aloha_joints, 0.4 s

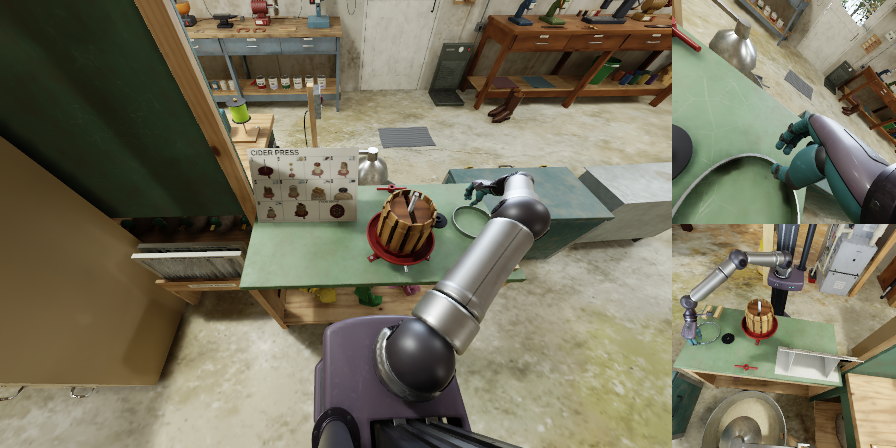R joints 47 77 8 36 26 44 -62, 650 -450 53, 0 0 -100, 100 0 0, 20, tips 15 29 124, 24 64 125, 6 64 125, -10 40 67, -22 39 59. Torso joints 697. Base. Camera 16 149 773, 59 -2 -81, -3 -100 0
[0.820, 1.337, 0.148, 0.627, 0.460, 0.767, -1.081, 0.21, 0.015, 0.029, 0.124, 0.024, 0.064, 0.125, 0.006, 0.064, 0.125, -0.010, 0.040, 0.067, -0.022, 0.039, 0.059, 0.697, 0.000, 0.000, 0.000]

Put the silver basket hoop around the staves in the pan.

[0.817, 1.405, 0.158, 0.598, 0.460, 0.730, -1.106, 0.16, 0.015, 0.034, 0.124, 0.024, 0.060, 0.125, 0.006, 0.059, 0.125, -0.010, 0.040, 0.067, -0.021, 0.039, 0.059, 0.697, 0.000, 0.000, 0.000]
